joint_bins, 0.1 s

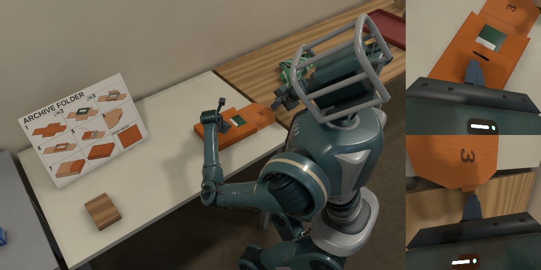R joints 9 92 -44 124 -151 40 -18, 397 -409 15, 59 -8 -80, 80 -9 60, 0. L joints 46 3 -52 80 -127 69 -41, 500 -128 48, 17 -63 -76, -98 -1 -21, 0. Torso joints 341. Base. Camera -117 800 1098, 44 -56 -70, -81 -59 -3

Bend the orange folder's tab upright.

128 128 128 128 128 128 128 0 128 128 128 128 128 128 128 0 128 128 128 128
